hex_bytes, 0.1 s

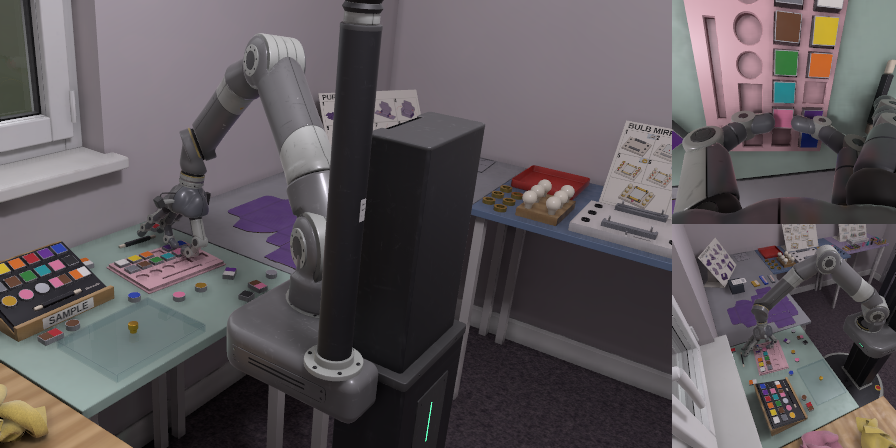R -343 736 1522, -16 98 -10, -76 -6 65, 19, tips 0 -24 158, 30 117 163, 0 19 160, -30 121 160. Base. Camera 756, 3 39 92, 100 -7 0

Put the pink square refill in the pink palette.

800800800800800800DB98007ED800800800800800813801800800800800800800
